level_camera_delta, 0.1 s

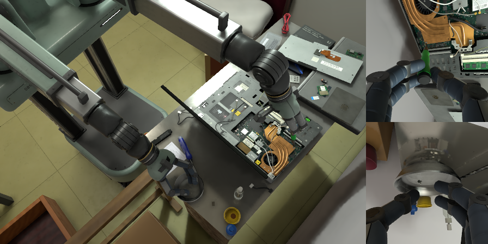R -60 792 220, 61 71 -36, 50 1 87, 20, tips 0 -19 146, 12 18 147, -12 18 147. L 239 695 359, 40 91 -10, -37 26 89, 6, tips 0 11 145, 12 -11 146, -12 -13 146. Camera 828, -8 87 48, 100 10 0

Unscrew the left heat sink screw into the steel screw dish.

R500500500t500500500i500500500m500500500 L497502503501510495494t500485493i500511495m500514495
